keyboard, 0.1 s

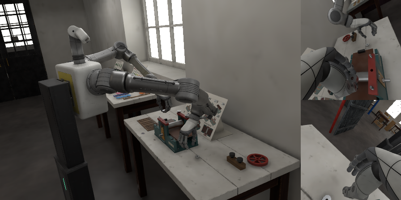R 154 690 1221, 0 100 0, -82 0 -57, 38, tips 14 24 134, 25 78 135, 7 78 135, -12 78 131. L 33 572 1523, 0 100 0, -80 0 60, 18, tips 16 -34 134, 25 -68 135, 6 -67 135, -11 -64 132. Base. Camera 794, -3 31 95, 99 11 0

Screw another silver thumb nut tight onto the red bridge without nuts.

R> a1 x1 L> a1 x15 B -11 7 0.0
